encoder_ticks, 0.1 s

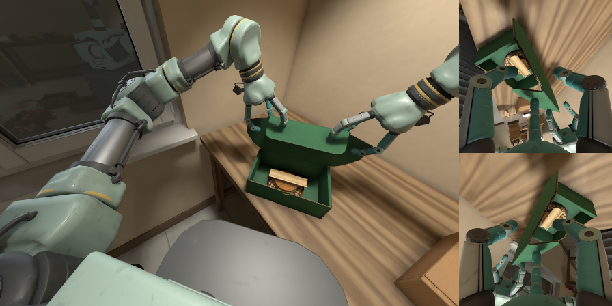R joints 107 51 -86 99 -98 95 34, 521 -196 221, 18 40 -90, -97 22 -9, 70, tips 0 -42 147, 37 19 147, -39 25 146. L joints 95 24 -68 87 -115 107 30, 544 20 221, 9 -43 -90, 100 0 10, 71, tips 0 42 147, 37 -20 147, -40 -25 147. Torso joints 256. Base. Camera 104 22 495, 68 20 -70, 29 -96 0
3264,2623,1071,3178,929,3133,2436,70,0,-42,147,37,19,147,-39,25,146,3127,2319,1272,3038,742,3268,2395,71,0,42,147,37,-20,147,-40,-25,147,256,0,0,2048

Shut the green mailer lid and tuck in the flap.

3317,2597,1006,3237,819,3177,2669,66,0,-42,147,36,20,147,-32,22,146,3165,2303,1213,3089,641,3322,2614,65,0,42,147,37,-20,147,-30,-23,146,256,0,0,2048
